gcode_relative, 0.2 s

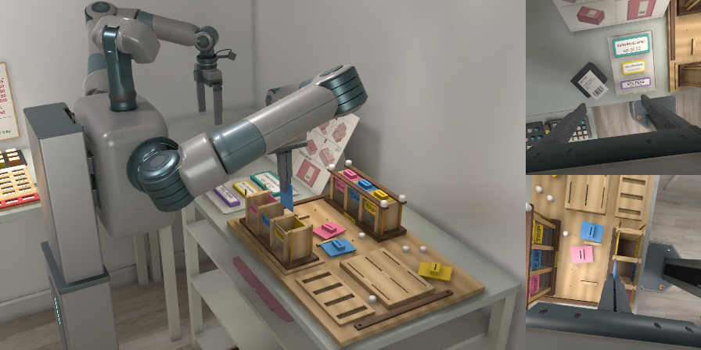R 492 -11 190, 0 -11 -99, -100 1 0, 2. L 455 445 269, 0 0 -100, 0 -100 0, 128. Base. Camera -305 -1423 1040, 41 80 -45, 89 -46 -1

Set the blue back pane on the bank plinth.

T1 G91 G1 X-0.5 Y-2.4 Z-5.3 A1.6 B-0.3 C0.0 S0.0
